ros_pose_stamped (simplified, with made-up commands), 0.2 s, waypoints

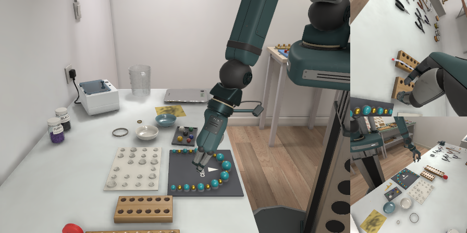R 323 464 145, 26 -15 -95, 9 99 -13, 10, tips 15 29 125, 16 65 125, 6 44 73. Camera 172 1036 570, 33 -83 -44, -93 -36 -1
pose: {position: {x: 0.3227, y: 0.4637, z: 0.1453}, orientation: {x: 0.037, y: 0.988, z: -0.070, w: 0.136}}
gripper: {position: 0.0103}
thumb: {thumb_x: 0.0149, thumb_y: 0.0291, thumb_z: 0.1245}
index: {index_x: 0.0157, index_y: 0.0647, index_z: 0.1254}
middle: {middle_x: 0.0062, middle_y: 0.0441, middle_z: 0.0730}

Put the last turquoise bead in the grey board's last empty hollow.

pose: {position: {x: 0.3022, y: 0.4788, z: 0.1558}, orientation: {x: 0.016, y: 0.988, z: -0.067, w: 0.138}}
gripper: {position: 0.0104}
thumb: {thumb_x: 0.0152, thumb_y: 0.0295, thumb_z: 0.1245}
index: {index_x: 0.0147, index_y: 0.0647, index_z: 0.1254}
middle: {middle_x: 0.0062, middle_y: 0.0442, middle_z: 0.0744}
